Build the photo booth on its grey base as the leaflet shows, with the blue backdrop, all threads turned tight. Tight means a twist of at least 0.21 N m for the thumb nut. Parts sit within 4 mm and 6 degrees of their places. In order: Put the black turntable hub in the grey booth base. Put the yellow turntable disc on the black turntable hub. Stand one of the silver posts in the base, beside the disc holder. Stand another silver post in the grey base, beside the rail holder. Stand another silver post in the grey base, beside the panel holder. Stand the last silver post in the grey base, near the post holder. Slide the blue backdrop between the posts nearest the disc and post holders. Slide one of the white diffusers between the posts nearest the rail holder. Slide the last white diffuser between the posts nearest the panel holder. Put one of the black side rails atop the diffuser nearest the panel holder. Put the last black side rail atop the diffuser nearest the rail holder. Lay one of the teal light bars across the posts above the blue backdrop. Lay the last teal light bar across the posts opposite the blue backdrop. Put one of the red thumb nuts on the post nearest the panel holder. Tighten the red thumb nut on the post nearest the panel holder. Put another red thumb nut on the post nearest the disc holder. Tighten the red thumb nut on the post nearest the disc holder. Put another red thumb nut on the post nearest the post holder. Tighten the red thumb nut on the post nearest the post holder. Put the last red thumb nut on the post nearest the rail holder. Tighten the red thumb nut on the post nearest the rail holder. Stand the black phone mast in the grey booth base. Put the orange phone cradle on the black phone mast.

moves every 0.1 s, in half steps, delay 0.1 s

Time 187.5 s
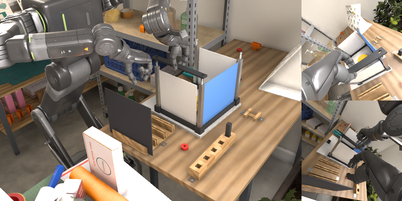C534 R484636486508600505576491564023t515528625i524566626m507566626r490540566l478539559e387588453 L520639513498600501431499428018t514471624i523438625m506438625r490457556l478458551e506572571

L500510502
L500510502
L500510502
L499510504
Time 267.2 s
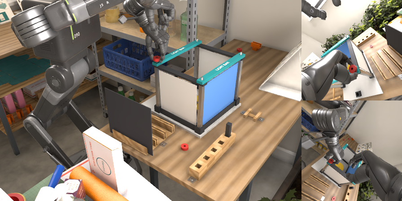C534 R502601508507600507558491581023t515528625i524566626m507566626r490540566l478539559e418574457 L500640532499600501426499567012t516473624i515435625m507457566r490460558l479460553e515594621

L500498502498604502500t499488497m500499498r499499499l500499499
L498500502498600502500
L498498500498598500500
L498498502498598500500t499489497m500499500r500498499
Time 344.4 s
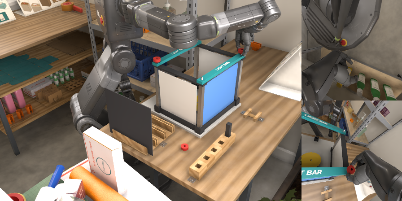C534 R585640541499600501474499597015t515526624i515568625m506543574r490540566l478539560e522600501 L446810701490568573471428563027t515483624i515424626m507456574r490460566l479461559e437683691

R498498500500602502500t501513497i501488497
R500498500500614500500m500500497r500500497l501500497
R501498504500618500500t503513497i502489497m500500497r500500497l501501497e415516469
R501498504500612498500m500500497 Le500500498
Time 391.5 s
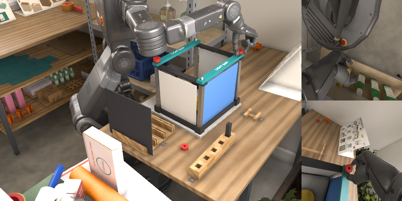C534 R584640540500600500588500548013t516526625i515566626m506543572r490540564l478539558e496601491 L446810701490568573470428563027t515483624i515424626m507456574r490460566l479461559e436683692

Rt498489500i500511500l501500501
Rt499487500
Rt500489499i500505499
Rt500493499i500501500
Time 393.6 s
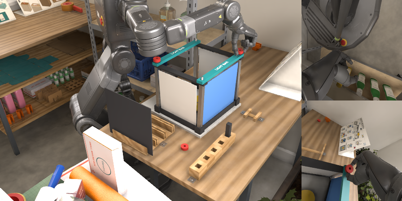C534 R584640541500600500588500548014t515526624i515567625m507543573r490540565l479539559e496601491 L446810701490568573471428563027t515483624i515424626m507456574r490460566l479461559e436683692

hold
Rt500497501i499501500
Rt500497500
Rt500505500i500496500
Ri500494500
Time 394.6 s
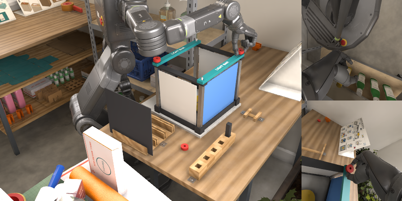C534 R584640541500600500588500548012t515529624i515567625m507544574r490540566l478539560e496601491 L446810701490568573471428563027t515483624i515424626m507456574r490460566l479461559e436683692

Rt503531487i506468486m500500497r500500497l501500497
R504498503t502523492i504476491m500500497r500500497l501500497
R508498501t501514496i503484496m500500497r500500497
R508498501m500500497r500500497l500500498
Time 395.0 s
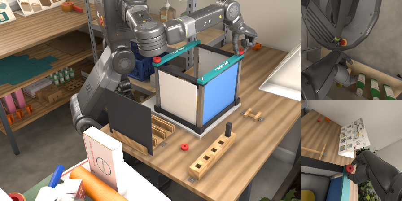C534 R584640541500600500588500548010t515530624i515565625m507544570r490540562l479540556e496601491 L446810701490568573470428563027t515483624i515424626m507456574r490460566l479461559e436683692

Ri503484495m500500497r500500497l500500498
Rm500500497l500500498
Rm500500497r500501497l500501498
hold
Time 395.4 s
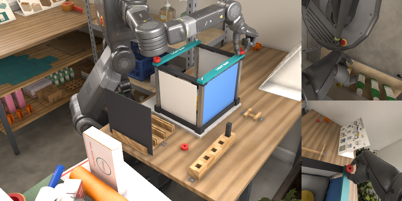C534 R585640540500600500588500548010t515529624i516565625m507544566r490540559l479540553e497601491 L446810701490568573471428563027t515483624i515424626m507456574r490460566l479461559e436683692

Rm500501498l500501498
hold
R504500503500504500500m500501498r500501499l500501499
R504498503502514500500
R502498502502526500500
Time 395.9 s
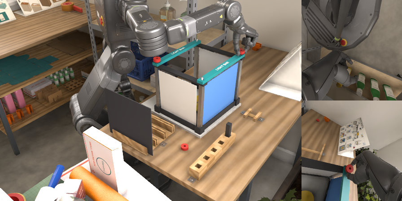C534 R585640540500600500588500547011t515529624i516565625m507545563r490541556l478541551e497601491 L446810701490568573470428563027t515483624i515424626m507456574r490460566l479461559e436683692

R501498504500532500500t502516495r499502499
R501498504498536500500
R501498504500536500500
R502498502500536500500
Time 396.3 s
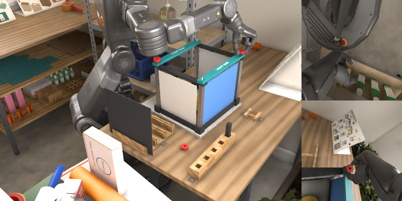C534 R585640540500600500597500526011t514529624i516565625m507545562r490543556l478542551e496601491 L446810701490568573470428563027t515483624i515424626m507456574r490460566l479461559e436683692

R502498502500534500500
R501498504500534500500
R501498504500534500500
R501498504500534500500
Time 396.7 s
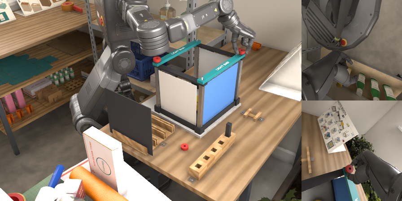C534 R585640540501600501600499503011t514529624i516565625m507545562r490543556l478542551e498600492 L446810701490568573470428563027t515483624i515424626m507456574r490460566l479461559e436683692

R502498502498536500500t504518495i502483495
R502498502498536500500t505522493i503480493
R502498502500536500500t504518495i502483495
R501498504500534502500t504522493i503480493
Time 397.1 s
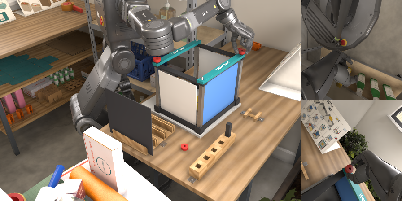C534 R585640540501600500598499478011t515529624i516565625m507545562r490543556l478542551e501601493 L446810701490568573470428563027t515483624i515424626m507456574r490460566l479461559e436683692

R501498504500534502500t504525491i503476491
R501498504500534500500t504523492i503478492
R502498502500536500500t504525491i504477491
R502498502498534500500t504528489i505474489
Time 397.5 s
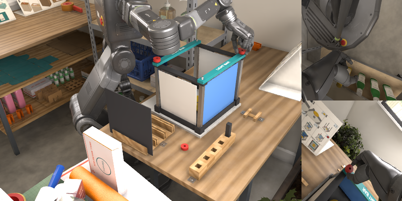C534 R585640540501600501590500456010t515529624i515565625m507545562r490543556l478542551e507602494 L446810701490568573471428563027t515483624i515424626m507456574r490460566l479461559e436683692

R503498504498522502500t503525491i504477491
Rt504528489i502473489
Rt505531487i502470487
R502498502t506528489i500473489
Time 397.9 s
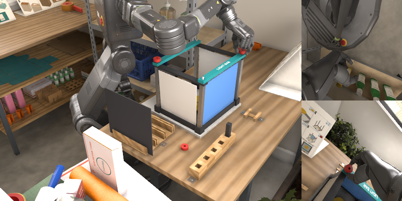C534 R585640540500600500583500445009t513530624i524564625m507545562r490543556l478542551e511602496 L446810701490568573471428563027t515483624i515424626m507456574r490460566l479461559e436683692

Rt509526490i496475489
Rt508518494i503484495m500500499l500501499
Rt502510498i501491498
Rt497501500i500499500m500500501l500499500
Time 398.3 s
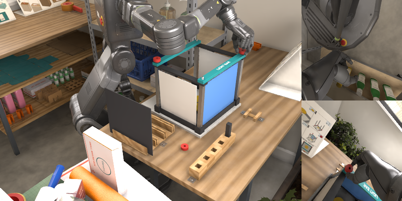C534 R585640540500600500583500445010t518529624i515565625m507545562r490543555l478542550e511602496 L446810701490568573470428563027t515483624i515424626m507456574r490460566l479461559e436683692

Rt496500500i500500499m500500501l500499501
Rt497500499i500501499
Rt498499499i500501499
Rt499498499i500502500
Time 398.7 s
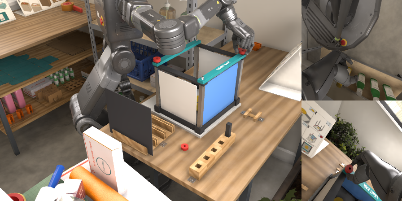C534 R585640540500600500583500445013t514527624i515567625m507545562r490544556l477542551e511602496 L446810701490568573471428563027t515483624i515424626m507456574r490460566l479461559e436683692

Rt500493500i500506501m500499504r500498502l501500501
Rt501495501i500505501m500499506r500499503l501498505
Ri500502500m499500506r500498507l501499503
Rm499500506r500499504l501499505
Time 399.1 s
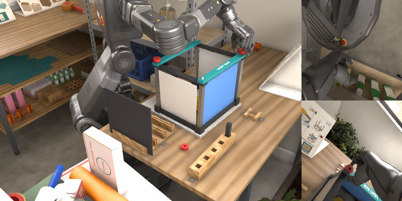C534 R585640540500600500584500445021t514522624i515572626m507544567r490542558l478540554e511602496 L446810701490568573470428563027t515483624i515424626m507456574r490460566l479461559e436683692

Rm500499505r501498504l501499504
Rm500499504r500499503l501499504
Rm500500502r500499503l500500502
Rm500500502r500500502l500500501
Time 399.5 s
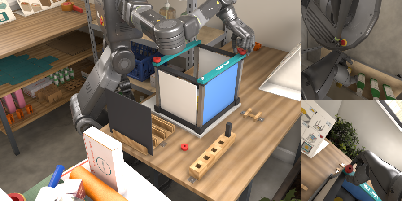C534 R585640540500600500584500445021t515522625i515572625m506543573r490540564l479539559e511602496 L446810701490568573470428563027t515483624i515424626m507456574r490460566l479461559e436683692

Rr500500502
hold
R505500507500494500500
R509500511500484498500
R509500511500464500500
R505498507500446500500
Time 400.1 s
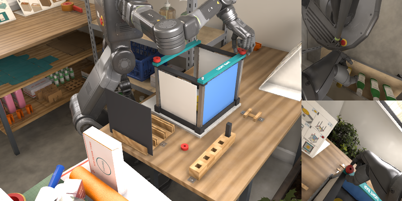C534 R586640541501600500586499449021t515522625i515572625m506543574r490540566l479539559e511602496 L446810701490568573471428563027t515483624i515424626m507456574r490460566l479461559e436683692

R502498502500436500500
R500498500500432498500t500502499i500499500
R502498502500440498500t501505499i501497500m500501499r500500499
R502498502502450500500t500501500i500499500m500501500r500501500e473502490
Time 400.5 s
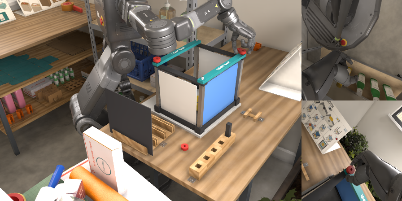C534 R586640542500600500599500487020t515522625i515572625m506543574r490540566l479539559e503601493 L446810701490568573470428563027t515483624i515424626m507456574r490460566l479461559e436683692

R503498504502470500500t500503500i500498500
Rt500498500i499500500
R502500502500498500500t500499500
hold
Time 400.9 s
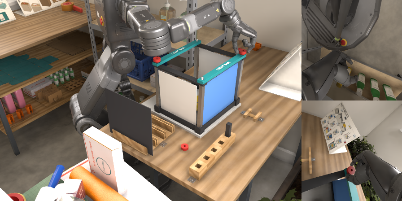C534 R586640542501600501599499510017t515524624i515570625m506544574r490541566l479539559e499601492 L446810701490568573471428563027t515483624i515424626m507456574r490460566l479461559e436683692

Rt500499500
hold
Rt500503500i500497500
Rt500504500i500496500
Rt500504500i500496500
Rt500504500i500495500
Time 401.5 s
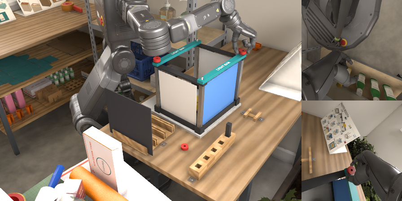C534 R586640542500600501599500510016t515525624i515568625m506544574r490541566l479539559e499601492 L446810701490568573470428563027t515483624i515424626m507456574r490460566l479461559e436683692

Rt501506499i501493499
Rt502520494i503481494m500500497r500500497l500500498
Rt504533487i506470486l501500497
Rt503531488i505471487m500500497r500500497
R500498502t502522493i503480493m500500497r500500497l501501497
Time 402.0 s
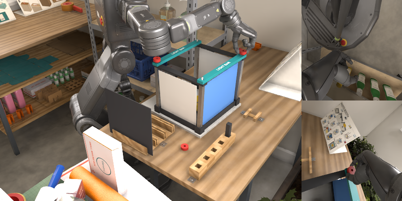C534 R586640542500600501599500510011t515528624i515564625m507544572r490541564l479539557e499601492 L446810701490568573471428563027t515483624i515424626m507456574r490460566l479461559e436683692

R496498499t502514496i502488496m500500497r500500497
R492498497i501487496m500500497r500500497l500500498
R494498497m500500497r500500497l500500498
Rt501514496m500500497l500500498
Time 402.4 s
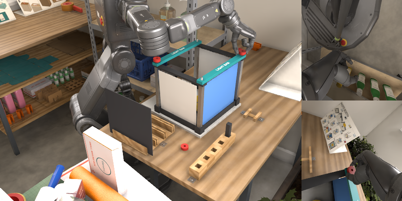C534 R585640541500600501599500510012t516528624i515565625m507544568r490541560l479540554e498601492 L446810701490568573471428563027t515483624i515424626m507456574r490460566l479461559e436683692

Rm500500497r500501497l500501498
hold
Rm500501497l500501499
Rr499501499l500501499
hold
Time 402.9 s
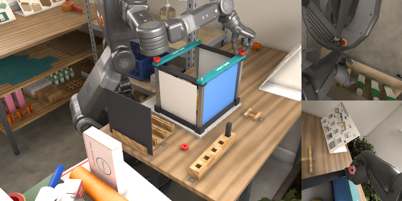C534 R585640541500600501599499510012t516528624i515565625m507544564r490541557l478541552e497601491 L446810701490568573471428563027t515483624i515424626m507456574r490460566l479461559e436683692

R502498502500508500500
R502498502500520500500
R501498504500530500500
R501498504498536500500
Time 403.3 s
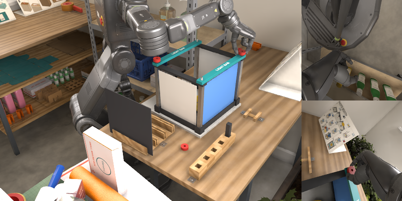C534 R585640541501600501600499505012t515528624i515565625m507545563r490542556l478542551e498601492 L446810701490568573470428563027t515483624i515424626m507456574r490460566l479461559e436683692

R502498502498536500500
R502498502500536502500
R500498502500534502500
R499498504500536500500
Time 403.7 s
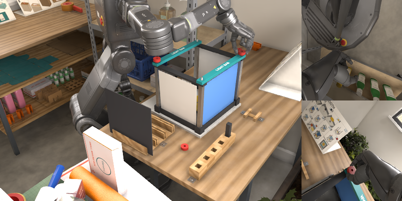C534 R585640541501600501598499481012t515528624i515565625m507545563r490542556l478542551e502601493 L446810701490568573471428563027t515483624i515424626m507456574r490460566l479461559e436683692

R501498504500536500500
R501498504500534502500
R502498502500534502500
R502498502498536500500
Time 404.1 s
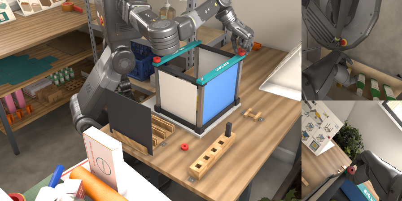C534 R585640541501600501591500458012t515528624i515565625m507545563r490542556l478542551e507602494 L446810701490568573470428563027t515483624i515424626m507456574r490460566l479461559e436683692

R502498502498536500500
R502498502500534502500
R500498502500534502500
R499498504500534500500
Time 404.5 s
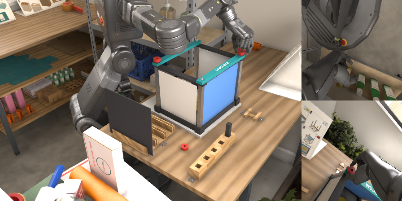C534 R585640541501600501578500437012t515528624i515565625m507545563r490542556l478542551e513603497 L446810701490568573471428563027t515483624i515424626m507456574r490460566l479461559e436683692

R501498504500536500500
R502498502500536502500
R501498504500526502500
hold
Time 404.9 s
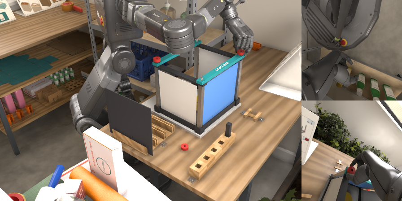C534 R585640541501600501561500420012t515528624i515565625m507545563r490542556l478542551e520604500 L446810701490568573470428563027t515483624i515424626m507456574r490460566l479461559e436683692

hold
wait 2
R502498502t502510497i502490497r500501499
Rt500503499i500497499r500501500
R502498502498490500500t500499500i500501500r500499500
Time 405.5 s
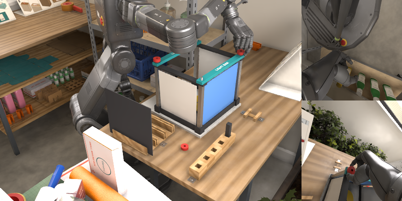C534 R585640541501600500557500418013t515527624i515565625m507545563r490543556l478542551e521604501 L446810701490568573471428563027t515483624i515424626m507456574r490460566l479461559e436683692

R502498502498472500500t500499500i500501500r500499500
R502498502500442502500t500499500i500502500
R500498502500414502500t500498500i500502500
R500498502500398500500t500497500i500503500
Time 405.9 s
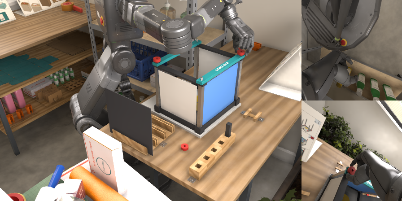C534 R585640541500600500576500435016t515525624i515567625m507545563r490542556l478542551e517603499 L446810701490568573471428563027t515483624i515424626m507456574r490460566l479461559e436683692

R500498502500394500500
R500498502502394500500m500499503r500499502l500499501e423492474
R502498502502396498500i500501500m500499505r500499504
R504496503502400498500m500499505l500499501
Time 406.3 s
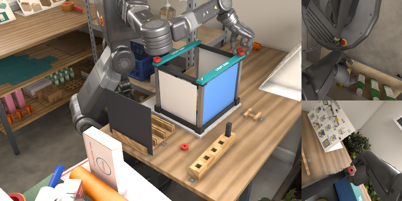C534 R584640541499600499600501501019t515523624i515570625m507544564r490541557l478541551e501600492 L446810701490568573470428563027t515483624i515424626m507456574r490460566l479461559e436683692

R504498503502402498500r500500503l500500501
R504498503502402500500l501500502
R502498502502400500500m500500501r500500502
R502498502500398500500r500500501
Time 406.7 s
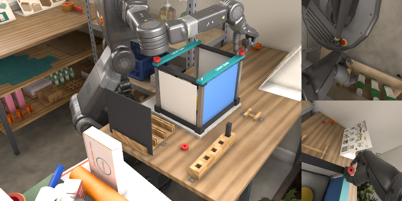C534 R585640541499600500578501562019t515522624i515570625m507544568r490541561l478540553e498600492 L446810701490568573470428563027t515483624i515424626m507456574r490460566l479461559e436683692

R502498502500394500500m500500502r500500502l500500502
R503498504500394500500i500501500m500500504r500500502
R501498504502392500500m499500505r500500504l501499505
R501500504500402500500t500504500i500497500
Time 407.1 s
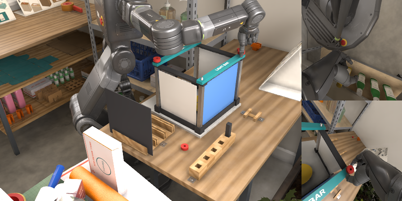C534 R585640541500600500518500598020t515522624i515571625m507544571r490541563l478540556e509602495 L446810701490568573470428563027t515483624i515424626m507456574r490460566l479461559e436683692

R502500502500416500500
R500500502498444502500m500500501e549500527
R500498502498472502500t500499500i499500500
Rt500504499i500496499m500500499r500500499
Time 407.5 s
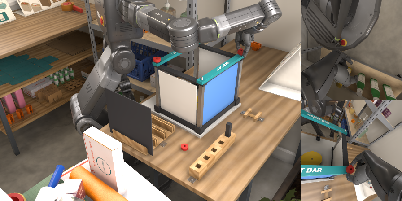C534 R585640541499600500469499595015t515526624i515568625m506543574r490541566l479539559e523604502 L446810701490568573471428563027t515483624i515424626m507456574r490460566l479461559e436683692

Rt500501500i500498500m500500501r500499500
Rt500501500m500500501
Rt500505499i501494499m500500499r500500498l500500499
R501500504500504500500t501511497i502489497m500500497r500500497l500500497
R501500504500514500500m500500497r500500497
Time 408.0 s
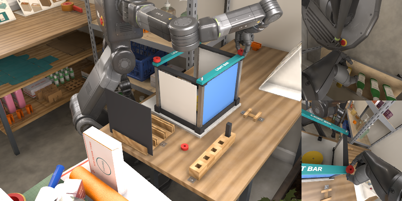C534 R585640541499600500468500595013t515527624i515567625m506543574r490540566l479539559e524603503 L446810701490568573470428563027t515483624i515424626m507456574r490460566l479461559e436683692

R502500502500532500500t501511497i501489497m500500497r500500497l501500497
R500500500500562500500t501511498m500500497r500500497
R500498500500590500500m500500497r500500497l501501498
R500498502500604500500m500500497r500500497l500500498
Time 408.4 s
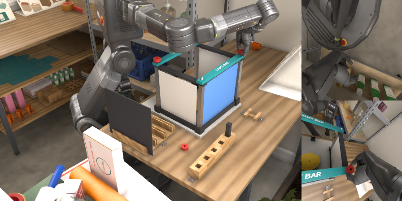C534 R585640541499600500489500599011t515528623i516566625m506543570r490540561l479539555e519603500 L446810701490568573471428563027t515483624i515424626m507456574r490460566l479461559e436683692

R500500502500606500500
R502500502500606498500m500500497r500501497l500500498
R501500504500606498500e434494479
R501498504500492500500t503511497m500500497
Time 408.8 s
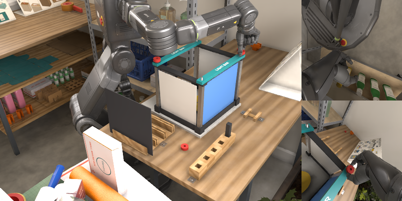C534 R585640540499600500556501583011t514528624i515566625m506543566r490540558l479540553e503601493 L446810701490568573470428563027t515483624i515424626m507456574r490460566l479461559e436683692

Rm500501498r500501499l500501499
hold
R504500503
Rt499510497m500501499r499501499l500501499
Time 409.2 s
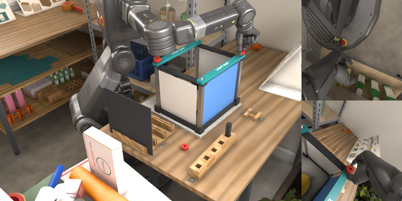C534 R585640540499600500554500584012t517528624i515566625m506544563r490541557l479541551e504602493 L446810701490568573471428563027t515483624i515424626m507456574r490460566l479461559e436683692

Rt499509498i501491498
Rt500504499i501496499r500501500
Rt501500500i501500500m500499501r501499501l500499501
Rt500499500i500501500
Rt500498500i500502500
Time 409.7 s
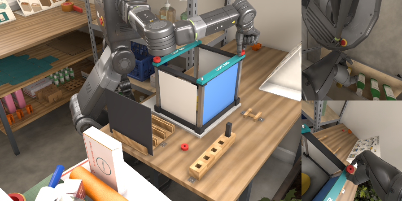C534 R585640540499600500554500584014t517527624i515567625m506544563r491541557l478541551e503602493 L446810701490568573471428563027t515483624i515424626m507456574r490460566l479461559e436683692

Rt500498500i500502500
Rt500498500i500502500
R502498502i500501500
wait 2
R501498504t499498500i500501500m500499504r499500503l500500502
Rt498499500m500499511r499499509l501498508
Rm500500507r500499506l501499505
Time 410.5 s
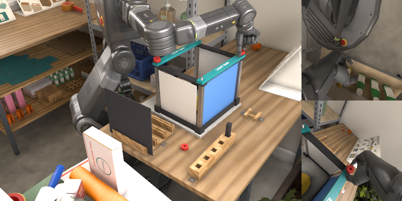C534 R585640540499600500553500584017t517524624i515570625m506544565r491541558l478541552e503602493 L446810701490568573470428563027t515483624i515424626m507456574r490460566l479461559e436683692

R501498504m500501506r500500503
Rr500500502l500500502
Rl500500502
Rr500500502
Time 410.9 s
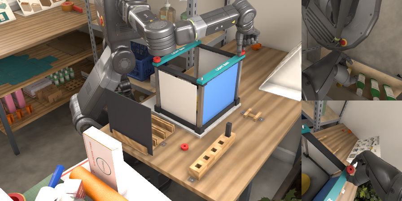C534 R585640541499600500554500584019t515523624i515571625m506543574r490540564l479539558e504602493 L446810701490568573470428563027t515483624i515424626m507456574r490460566l479461559e436683692

R500498502
hold
Rt500503500i500497500
hold
Rt500503500i500497500
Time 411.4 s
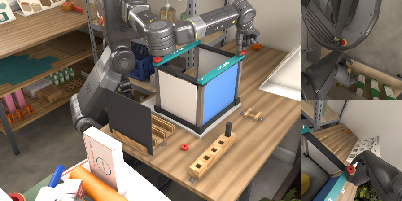C534 R585640541499600500553500584018t515524624i515570625m506544574r490540566l478539559e503602493 L446810701490568573470428563027t515483624i515424626m507456574r490460566l479461559e436683692

Rt500503500i500497500
Ri500497500
Rt500498500i500499500
Rt500511497i501489497m500500499r500500499l500500499
Rt502525492i503476492m500500497r500500497l500500497
Rt504535486i506468486l501500497
Ri506469486m500500497r500500497
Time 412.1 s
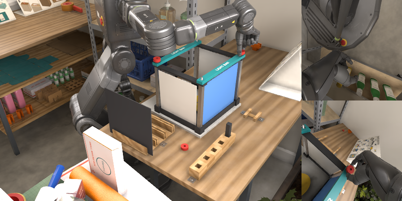C534 R585640541499600500554500584011t515528624i515565625m507544573r490540565l478539558e503602493 L446810701490568573471428563027t515483624i515424626m507456574r490460566l479461559e436683692

Rt503534485i506468485m500500497r500500497l501501498
Rm500500497r500500497l500501498
Rm500500497r500500497l500500498
Rt504533486m500500497r500500497l500500498
